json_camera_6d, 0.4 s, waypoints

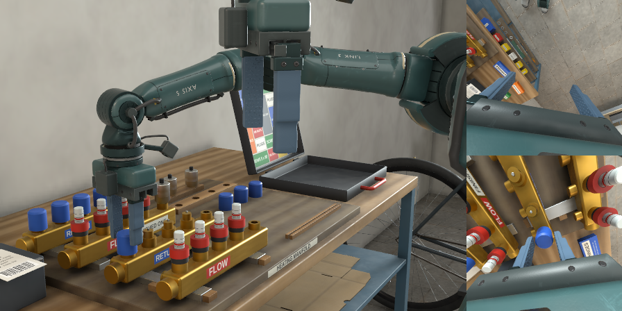R -177 129 1051, 0 97 24, 73 16 -66, 41. L 33 -28 617, 0 97 24, 20 23 -95, 110. Base. Camera 480, 0 -97 -24
{"right": {"position": [-0.177, 0.129, 1.051], "rotation": [0.679, -0.175, 0.713, 0.735, 0.158, -0.660], "gripper": 0.041}, "left": {"position": [0.033, -0.028, 0.617], "rotation": [0.979, -0.050, 0.199, 0.205, 0.231, -0.951], "gripper": 0.110}, "base": [0.000, 0.000, 0.000]}

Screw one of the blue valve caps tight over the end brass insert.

{"right": {"position": [-0.177, 0.130, 1.052], "rotation": [0.085, -0.235, 0.968, 0.996, 0.018, -0.083], "gripper": 0.041}, "left": {"position": [0.033, -0.028, 0.617], "rotation": [0.979, -0.050, 0.199, 0.205, 0.231, -0.951], "gripper": 0.110}, "base": [0.000, 0.000, 0.000]}
